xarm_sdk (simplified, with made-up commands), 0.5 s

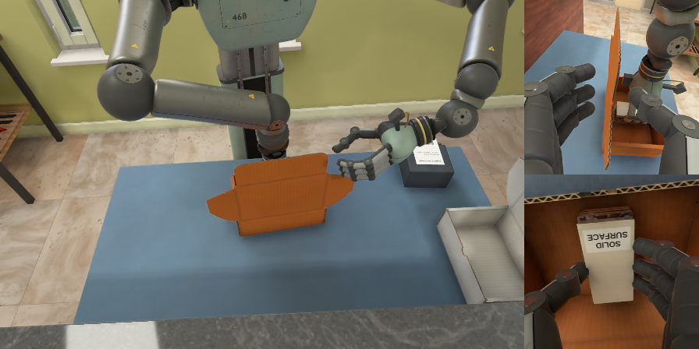R 399 -40 62, -1 3 -100, 11 99 3, 45, tips 0 -33 145, 23 29 147, 0 29 146, -23 29 146. L 508 83 284, -11 -94 -31, -99 9 7, 34, tips 0 27 145, 23 -25 147, 0 -25 146, -23 -25 147. Base. Camera 977 -178 858, -63 11 -77, 24 97 -6
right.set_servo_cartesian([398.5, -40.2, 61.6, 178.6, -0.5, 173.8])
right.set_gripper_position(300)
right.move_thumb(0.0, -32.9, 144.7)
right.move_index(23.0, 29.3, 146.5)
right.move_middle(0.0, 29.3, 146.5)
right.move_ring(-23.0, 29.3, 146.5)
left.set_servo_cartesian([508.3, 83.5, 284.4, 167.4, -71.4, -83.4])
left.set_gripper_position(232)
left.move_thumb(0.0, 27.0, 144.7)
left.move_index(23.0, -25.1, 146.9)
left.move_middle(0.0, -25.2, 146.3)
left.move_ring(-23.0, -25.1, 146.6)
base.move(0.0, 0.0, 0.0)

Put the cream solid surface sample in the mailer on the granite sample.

right.set_servo_cartesian([399.1, -40.7, 58.4, 178.5, -0.5, 173.8])
right.set_gripper_position(201)
right.move_thumb(0.0, -13.0, 139.2)
right.move_index(23.0, 18.4, 143.6)
right.move_middle(0.0, 17.6, 143.6)
right.move_ring(-23.0, 18.6, 144.4)
left.set_servo_cartesian([508.2, 83.3, 284.5, 167.4, -71.4, -83.4])
left.set_gripper_position(230)
left.move_thumb(0.0, 26.9, 144.8)
left.move_index(23.0, -25.0, 147.2)
left.move_middle(0.0, -25.3, 146.2)
left.move_ring(-23.0, -25.2, 146.6)
base.move(0.1, 0.0, 0.0)
